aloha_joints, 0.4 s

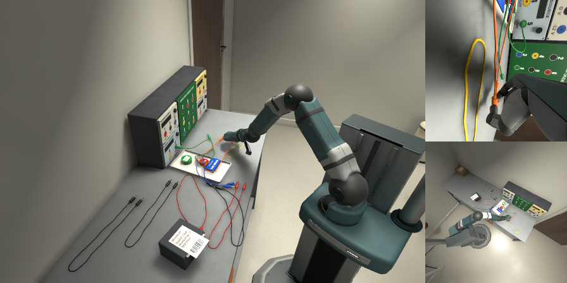R joints 101 46 103 -27 -63, -92 -655 23, -63 -43 -64, 57 -82 0, 3, tips 18 33 107, 18 57 108, 6 45 63. Torso joints 620. Base. Camera 789 153 857, -55 -60 -58, -74 67 0
[1.763, 0.801, 1.791, -0.478, -1.105, 0.03, 0.018, 0.033, 0.107, 0.018, 0.057, 0.108, 0.006, 0.045, 0.063, 0.620, 0.000, 0.000, 0.000]

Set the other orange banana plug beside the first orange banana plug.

[1.826, 0.882, 1.637, -0.408, -1.105, 0.00, 0.018, 0.038, 0.104, 0.019, 0.052, 0.105, 0.006, 0.044, 0.063, 0.620, 0.000, 0.000, 0.000]
